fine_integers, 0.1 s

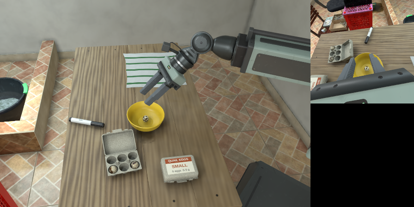R 660 311 902, 41 56 -72, 81 -58 0, 45. Camera 258 851 1519, 40 -60 -70, -81 -59 4
65975,31055,90151,-23425,-12011,-9530,4499

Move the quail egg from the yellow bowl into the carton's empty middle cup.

65975,31051,87614,-23309,-11949,-9695,4499
